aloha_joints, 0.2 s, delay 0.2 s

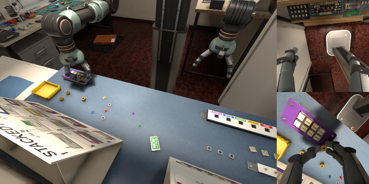R joints 1 8 96 8 -97 -128, 422 -280 49, 0 0 -100, -63 77 0, 12, tips 0 -15 145, 12 13 146, -12 15 146. L joints -46 12 132 9 -85 90, 173 263 62, -1 -1 -100, -13 -99 1, 126, tips 0 75 145, 12 -74 147, -12 -74 147. Torso joints 902. Base. Camera 757 152 471, -61 -27 -75, -37 93 -3
[-0.806, 0.206, 2.302, 0.151, -1.492, 1.576, 1.00, 0.000, 0.075, 0.145, 0.012, -0.074, 0.147, -0.012, -0.074, 0.147, 0.013, 0.136, 1.681, 0.142, -1.692, -2.242, 0.09, 0.000, -0.015, 0.145, 0.012, 0.013, 0.146, -0.012, 0.015, 0.146, 0.902, 0.000, 0.000, 0.000]

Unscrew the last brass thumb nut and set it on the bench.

[-0.806, 0.206, 2.302, 0.150, -1.492, 1.576, 1.00, 0.000, 0.075, 0.145, 0.012, -0.074, 0.147, -0.012, -0.074, 0.147, 0.013, 0.137, 1.690, 0.143, -1.701, -2.196, 0.16, 0.000, -0.020, 0.146, 0.012, 0.019, 0.147, -0.012, 0.019, 0.147, 0.902, 0.000, 0.000, 0.000]
